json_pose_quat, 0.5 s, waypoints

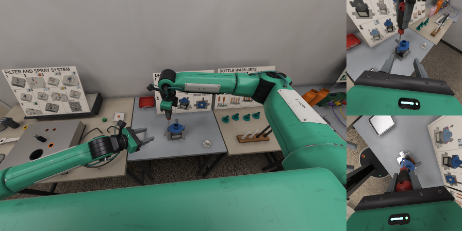R 543 -21 1096, 0 1 -100, 95 -32 0, 33. L 438 90 1074, 48 -72 -50, -83 -56 1, 55. Base. Head -5 53. Camera 129 -5 1621, 60 -6 -80, -9 -100 0
{"right": {"position": [0.543, -0.021, 1.096], "rotation": [0.003, -0.812, -0.584, -0.005], "gripper": 0.033}, "left": {"position": [0.438, 0.090, 1.074], "rotation": [0.239, 0.767, -0.404, 0.438], "gripper": 0.055}, "base": [0.000, 0.000, 0.000], "head": [-0.094, 0.920]}

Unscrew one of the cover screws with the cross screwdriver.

{"right": {"position": [0.545, -0.017, 1.095], "rotation": [-0.002, -0.385, -0.923, -0.004], "gripper": 0.000}, "left": {"position": [0.438, 0.091, 1.074]}, "head": [-0.097, 0.918]}
